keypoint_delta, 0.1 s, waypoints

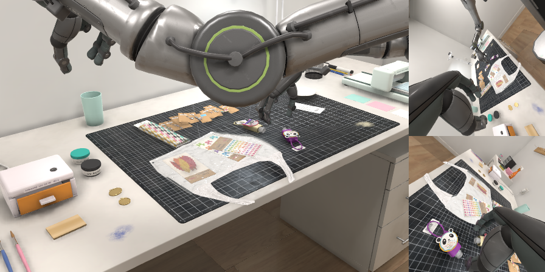R 230 540 1242, 3 98 18, -92 9 -38, 64, tips 18 15 148, 28 96 149, 8 97 149, -12 48 79, -26 46 71. L -222 195 716, -28 89 35, -66 8 -75, 43, tips 18 -25 148, 28 -86 149, 7 -86 149, -12 -48 79, -26 -46 71. Camera 611, -1 44 90, 100 2 0

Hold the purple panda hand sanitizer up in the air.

R530505476488503500488492525t500500500i500500500m500500500r500500500l500500500 L499500500496499496503500502t500500500i500499500m500500499r500500499l500500500
